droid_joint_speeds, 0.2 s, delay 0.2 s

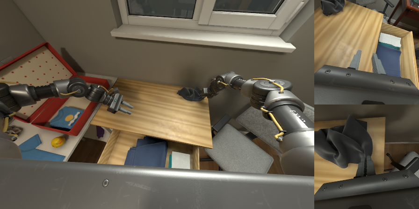R joints 75 27 -109 46 -43 2 111, 711 -358 215, 34 4 -94, 6 -100 -2, 4. L joints 75 55 -99 107 -35 19 49, 465 189 344, -3 -75 -66, -100 4 0, 32. Torso joints 829. Base. Head 3 54. Camera 124 4 890, 58 3 -81, 5 -100 0

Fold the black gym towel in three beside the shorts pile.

[0.31, 0.38, 0.06, 0.85, -0.11, -0.22, -0.22, 1.00, 0.00, 0.00, 0.00, 0.01, 0.00, -0.01, 0.00, 0.71, 0.000, 0.000, 0.000, 0.00, 0.00, 0.00]
